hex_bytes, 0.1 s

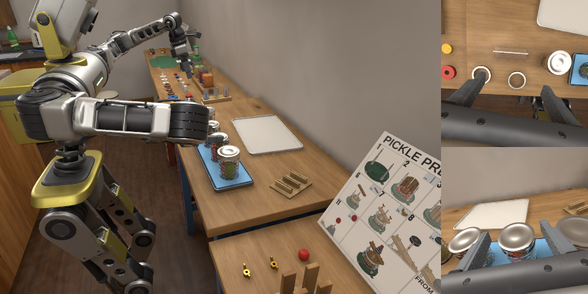R -37 430 836, 87 26 42, 43 0 -90, 82. L -148 326 1215, 22 97 4, 14 1 -99, 92. Base. Camera 1413, -2 50 87, 100 3 0

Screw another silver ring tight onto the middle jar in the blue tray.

71280A73F8407FF7FB41276384E8EA7F6794828299800800800
